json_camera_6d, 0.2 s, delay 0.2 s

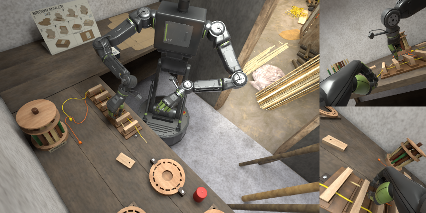R -240 53 1135, -8 63 77, -73 49 -48, 5, tips 15 32 124, 16 62 125, 6 44 75, -10 40 66, -21 39 59. L -10 23 1172, -63 68 37, 38 -15 91, 0, tips 16 -41 124, 24 -50 125, 6 -50 125, -10 -41 60, -22 -40 55. Base. Camera 1001, 9 -63 -77
{"right": {"position": [-0.240, 0.053, 1.135], "rotation": [0.676, 0.602, -0.426, -0.733, 0.486, -0.476], "gripper": 0.005, "thumb": [0.015, 0.032, 0.124], "index": [0.016, 0.062, 0.125], "middle": [0.006, 0.044, 0.075], "ring": [-0.010, 0.040, 0.066], "little": [-0.021, 0.039, 0.059]}, "left": {"position": [-0.010, 0.023, 1.172], "rotation": [-0.675, -0.719, 0.166, 0.379, -0.145, 0.914], "gripper": 0.000, "thumb": [0.016, -0.041, 0.124], "index": [0.024, -0.050, 0.125], "middle": [0.006, -0.050, 0.125], "ring": [-0.010, -0.041, 0.060], "little": [-0.022, -0.040, 0.055]}, "base": [0.000, 0.000, 0.000]}

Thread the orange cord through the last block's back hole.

{"right": {"position": [-0.212, 0.072, 1.112], "rotation": [0.655, 0.692, -0.303, -0.734, 0.486, -0.475], "gripper": 0.006, "thumb": [0.015, 0.032, 0.124], "index": [0.016, 0.062, 0.125], "middle": [0.006, 0.044, 0.075], "ring": [-0.010, 0.040, 0.065], "little": [-0.021, 0.039, 0.059]}, "left": {"position": [-0.004, 0.029, 1.168], "rotation": [-0.676, -0.718, 0.166, 0.378, -0.145, 0.914], "gripper": 0.000, "thumb": [0.016, -0.043, 0.122], "index": [0.023, -0.049, 0.125], "middle": [0.006, -0.049, 0.124], "ring": [-0.010, -0.041, 0.060], "little": [-0.021, -0.040, 0.055]}, "base": [0.000, 0.000, 0.000]}
